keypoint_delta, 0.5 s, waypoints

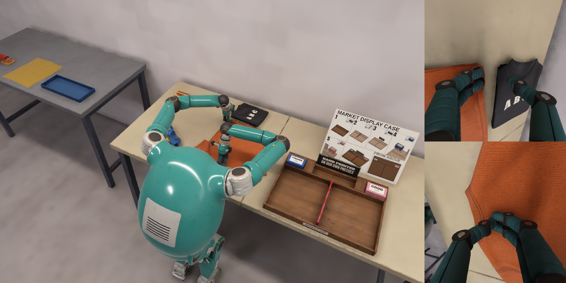R 37 1360 1169, -12 97 -23, 47 26 84, 0, tips 0 -4 145, 12 3 145, -12 2 146. L 109 1336 1568, 24 87 43, 43 -50 76, 40, tips 0 29 145, 12 -28 147, -12 -28 147. Base. Camera 2176, -1 71 71, 100 1 0

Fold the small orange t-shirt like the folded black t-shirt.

R489503486495497493495499492t500507497i500496499m500494498 L500500500502498503498502497t500500500i500500500m500501500 B500500500
